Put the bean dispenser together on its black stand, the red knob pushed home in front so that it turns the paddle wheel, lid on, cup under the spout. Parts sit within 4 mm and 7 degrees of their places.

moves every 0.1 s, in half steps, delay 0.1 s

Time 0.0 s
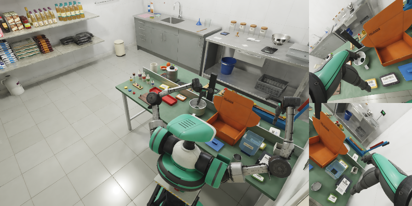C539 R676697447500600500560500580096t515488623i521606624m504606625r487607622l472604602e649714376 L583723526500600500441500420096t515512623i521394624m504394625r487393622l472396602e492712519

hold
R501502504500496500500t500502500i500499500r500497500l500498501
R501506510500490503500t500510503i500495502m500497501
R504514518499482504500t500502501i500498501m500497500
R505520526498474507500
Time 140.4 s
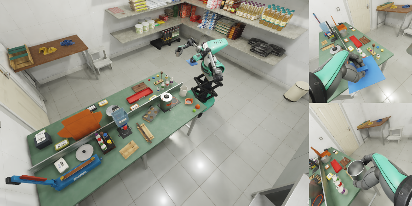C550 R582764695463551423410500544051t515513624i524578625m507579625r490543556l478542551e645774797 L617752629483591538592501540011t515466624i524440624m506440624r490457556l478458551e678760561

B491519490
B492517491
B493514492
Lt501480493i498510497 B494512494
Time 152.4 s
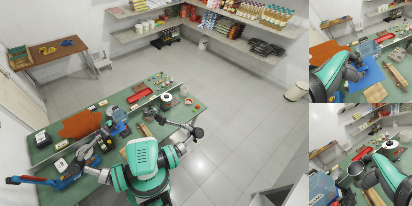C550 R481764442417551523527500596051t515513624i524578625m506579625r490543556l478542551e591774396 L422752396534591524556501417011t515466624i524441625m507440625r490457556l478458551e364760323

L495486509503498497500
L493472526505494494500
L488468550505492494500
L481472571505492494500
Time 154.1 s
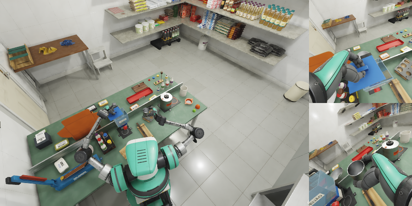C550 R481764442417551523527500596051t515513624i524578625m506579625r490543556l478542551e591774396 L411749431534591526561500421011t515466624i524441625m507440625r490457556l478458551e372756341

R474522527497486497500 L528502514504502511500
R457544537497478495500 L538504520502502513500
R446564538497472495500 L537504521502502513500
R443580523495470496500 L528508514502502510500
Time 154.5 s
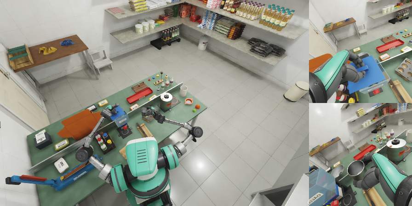C550 R476769447417554515518501598051t515513624i524578625m506579625r490543556l478542551e589775399 L415750433528592527560505421011t515466624i524441625m507440625r490457556l478458551e374755344

R446588504497472497500 L515510507
R452594488498476499500 L506512500502500501500
R457598479500478500500e487520512 L501510498
R460598473499482502500e490520512 L504506498
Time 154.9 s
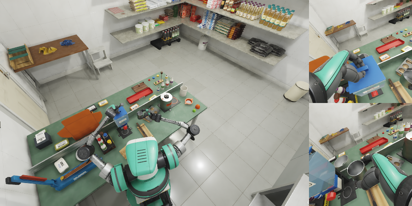C550 R464788449417556496498504600051t515513624i524578625m506579625r490543556l478542551e585779404 L419752435524593528559508420011t515466624i524441625m507440625r490457556l478458551e376755346

R463598476500484503500e485526514 L507502498
R465602480502486504500e484534515 L510500498
R465600483502488504500e480536517 L507498498
R468598488502490504500e477544517 L501506498498500493500
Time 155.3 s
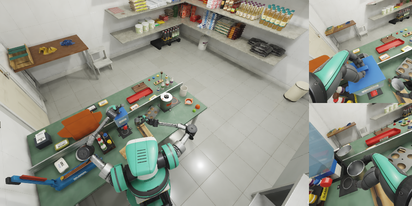C550 R456809444417555486485503599051t515513624i524578625m506579625r490543556l478542551e582784407 L420753435524593528560509420011t515466624i524441625m507440625r490457556l478458551e375755346

R470590495503492505500e476544516 L494510500496500486500
R476570500503494505500 L493512502496500486500
R483546501 L494508500498500490500
R494520500 L496506499500500494500
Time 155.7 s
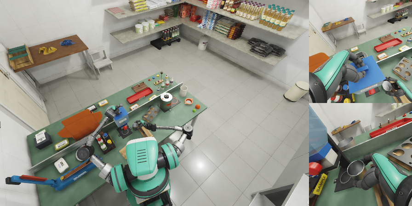C550 R449828442417552481478501598051t515513624i524578625m506579625r490543556l478542551e577793410 L420755435531591526560503420011t515466624i524441625m507440625r490457556l478458551e374757346

L496506499498500496500
R500498500
hold
hold
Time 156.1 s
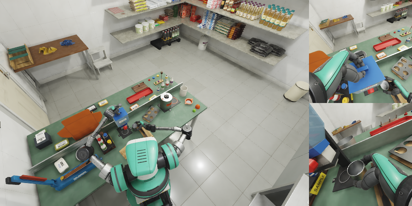C550 R448831442416552481478500598051t515513624i524578625m506579625r490543556l478542551e576795410 L419757435534591525560500420011t515466624i524441625m507440625r490457556l478458551e374758346

hold
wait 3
R502498501
Rt503527495i498487498m501487497
hold
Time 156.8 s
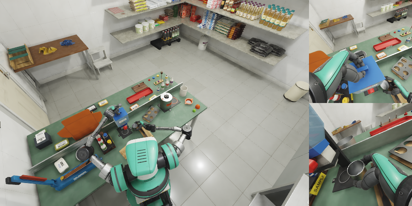C550 R448831442416552481478500598051t515513624i524578625m506579625r490543556l478542551e576795410 L419757436534591525560500420011t515466624i524441625m507441625r490457556l478458551e374758346

hold
R483502496503498497500 L500502500
R464506490502498494500 L500504500
R448508487504498493500
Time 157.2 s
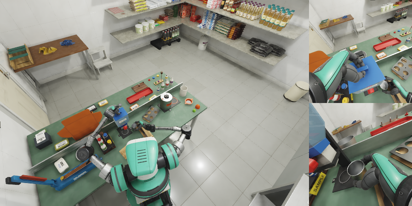C550 R446831442417553481477500597051t515513624i523578625m507579625r490543556l478542551e575796411 L419757436534591525560500420011t515467624i524441625m507441625r490457556l478458551e374759346

R442508487504498493500 Lt502487496i499506498m499506497
R440504487e442506527 L500502500t500496499i500502499m500502499
R441502489500500497500e442504524 L500500500t500501500i500499500m500499500
R441500486e442508521 Lt500501500i500499500m500499500
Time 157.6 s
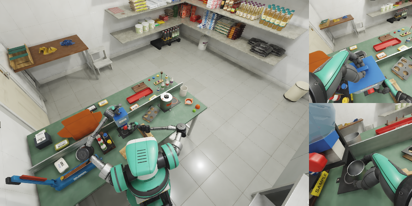C550 R434833439420557481476499597051t515513624i523578625m507579625r490543556l478542551e564798417 L419757436534591525560500420012t516467624i524440625m507440624r490457556l478458551e373759346

R442500484e445512518 Lt500502500i500498500m500498500
R451500489e453512512 Lt500502500i500498500m500497500
R464502493e465510507 L498498499t500503500i500496500m500496501
R481508494e480508501 L494482495i500497500m500495501
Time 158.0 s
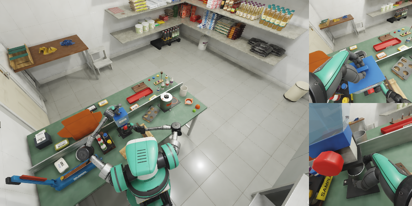C550 R422834437420557481476500597051t515513624i523578625m507579625r490543556l478542551e552800421 L419757436534591525560500420017t515470624i524438625m507438624r490457556l478458551e374759346

R494512498 L491466489r500501501l500500501
R500506500 L489460488t500501500r500501502l500501501
L488466490i500499500r500502506l501502505
L492478493r500501504l500501503
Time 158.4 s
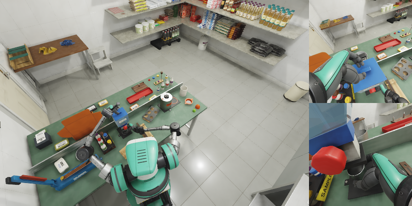C550 R421835436420557481476499597051t515513624i523578625m507579625r490543556l478542551e550801421 L417751434534591525560500420022t515472624i524435625m507434625r490458557l478459552e374757345

Lm499500500l501501505
R501500498 Lr500500502l500501504
Ll501501504
Lr500500502l500500502
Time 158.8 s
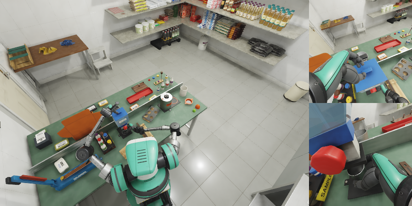C550 R421836436420557481476499597051t515513624i523578625m507579625r490543556l478542551e550801421 L416749433534591525560500420023t515472624i524434625m506434625r490459562l478461558e374756345

Lr500500502
Lr500500502l500500501
Lr500500502
hold
R500500500 Lr500501501
R500502500t501521497i499491499m499490498 Lr500501501
R500502500t500507500i500497500m500496500
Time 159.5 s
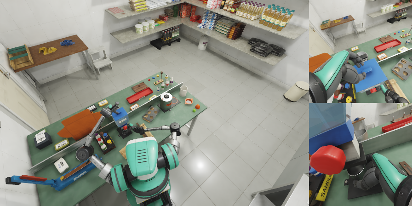C550 R421836436420557481476499597051t515513624i523578625m507579625r490543556l478542551e550801421 L416749433534591525560500420023t515472624i524434625m506434625r490459566l478461560e374756345

Rt500499500i500501500m500501500
Rt500499500i500501500
Rt500499500i500502500m500502500
Rt500498500i500502500m500502500
Rt500495500i500506500m500506500r500499501l500499501
Rt500492500i500509500m500509500r500499504
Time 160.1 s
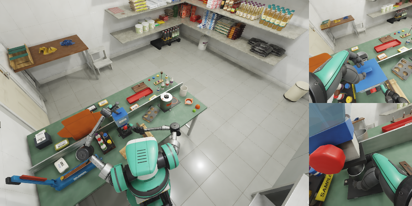C550 R421836436420557481476499597058t515509625i523581626m507582626r490543556l478542551e550802421 L416749433534591525560500420023t515472624i524434625m506434625r490460566l478461560e374756345

Rt500494500i500508500m500507500l501498505
Rt500497500r500499507l501499504
hold
Rt500501500r500499505l501499503
